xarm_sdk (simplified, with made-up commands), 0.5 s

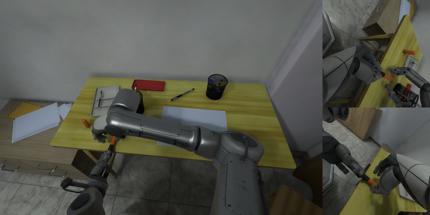R 466 87 48, 0 0 -100, -10 99 0, 39, tips 14 23 134, 25 79 135, 7 79 135, -11 79 131. L 413 87 17, 99 -9 -11, 5 -50 86, 4, tips 17 -38 134, 26 -58 135, 7 -59 136, -11 -46 60. Base. Camera 199 -199 627, 61 14 -78, 16 -99 -6
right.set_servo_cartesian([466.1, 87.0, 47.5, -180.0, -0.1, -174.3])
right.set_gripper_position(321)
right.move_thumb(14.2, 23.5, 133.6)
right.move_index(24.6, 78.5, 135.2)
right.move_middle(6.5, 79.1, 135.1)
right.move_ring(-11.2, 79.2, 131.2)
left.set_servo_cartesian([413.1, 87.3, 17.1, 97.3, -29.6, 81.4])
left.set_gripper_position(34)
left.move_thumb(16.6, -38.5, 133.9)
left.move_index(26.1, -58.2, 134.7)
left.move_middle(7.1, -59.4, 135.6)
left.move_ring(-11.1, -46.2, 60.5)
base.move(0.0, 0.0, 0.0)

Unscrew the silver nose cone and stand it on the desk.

right.set_servo_cartesian([465.2, 87.7, 25.5, -180.0, 0.0, -174.3])
right.move_thumb(14.3, 23.2, 133.7)
right.move_index(24.6, 78.0, 135.2)
right.move_middle(6.5, 79.2, 135.0)
right.move_ring(-11.3, 79.7, 131.2)
left.set_servo_cartesian([411.5, 87.0, 7.0, 99.3, -29.1, 79.3])
left.set_gripper_position(0)
left.move_thumb(14.6, -54.6, 128.8)
left.move_index(24.4, -53.1, 132.8)
left.move_middle(6.0, -47.3, 128.8)
left.move_ring(-11.1, -45.5, 61.0)
